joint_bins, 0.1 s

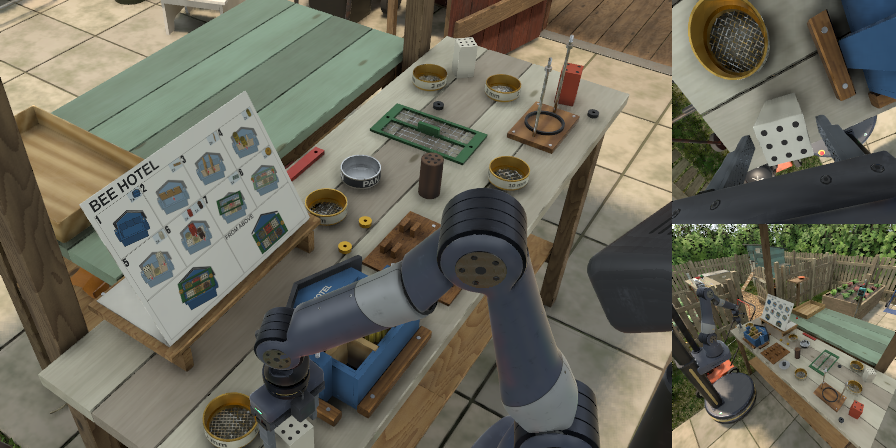R joints -25 28 100 0 52 35, 415 163 94, -1 0 -100, -18 -98 0, 76. Torso joints 509. Base. Camera -27 663 1139, 43 -60 -67, -82 -58 0

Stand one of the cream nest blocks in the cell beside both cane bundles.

128 128 128 128 128 128 105 128 128 128 128
